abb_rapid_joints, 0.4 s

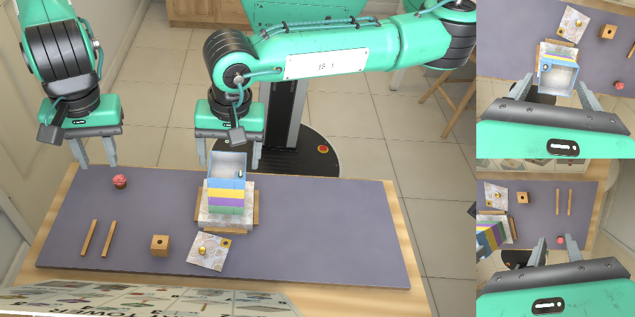R joints 113 47 -116 84 -74 83 19, 665 -355 952, 1 0 -100, 23 -97 0, 36. L joints 94 -3 -90 68 92 -91 -107, 614 -136 922, 1 0 -100, 3 -100 0, 84. Torso joints 539. Base. Camera 1078 -94 1432, -68 -4 -74, -9 100 3
T_ROB_R: MoveAbsJ [112.6,47.2,-115.8,83.5,-74.3,82.9,18.8], vmax, fine, tool0;
T_ROB_R: g_MoveTo 36.4;
T_ROB_L: MoveAbsJ [93.5,-2.9,-89.9,68.1,92.3,-90.9,-107.2], vmax, fine, tool0;
T_ROB_L: g_MoveTo 84.4;
Set_torso [539.5];
Set_base [0.0,0.0,0.0];

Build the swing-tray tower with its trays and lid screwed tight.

T_ROB_R: MoveAbsJ [106.8,40.7,-113.1,81.2,-76.0,79.8,-11.9], vmax, fine, tool0;
T_ROB_L: MoveAbsJ [95.2,9.4,-88.6,85.5,94.0,-92.5,-102.0], vmax, fine, tool0;
Set_base [-0.1,0.0,0.0];
